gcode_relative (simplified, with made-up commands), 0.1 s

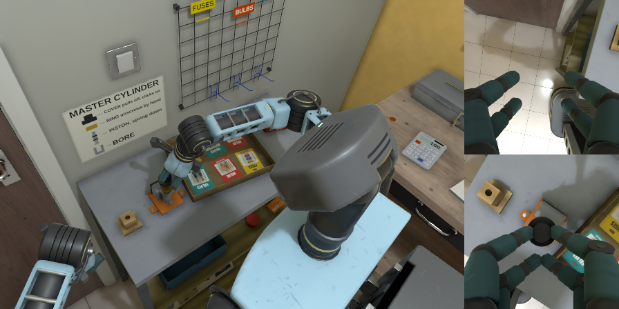R 485 -29 139, 30 16 -94, 45 -89 0, 16, tips 18 -15 130, 19 16 131, -19 6 127, -19 -7 127. L 416 298 158, 28 6 -96, 6 -100 -4, 49, tips 19 33 131, 19 -33 131, -19 -33 131, -19 33 131. Base. Camera 6 301 933, 41 -50 -76, -71 -70 8

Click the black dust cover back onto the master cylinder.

T1 G91 G1 X0.0 Y0.0 Z0.0 A0.0 B0.0 C0.0 S1.1
T2 G91 G1 X0.0 Y0.0 Z0.0 A0.0 B0.0 C0.0 S49.6
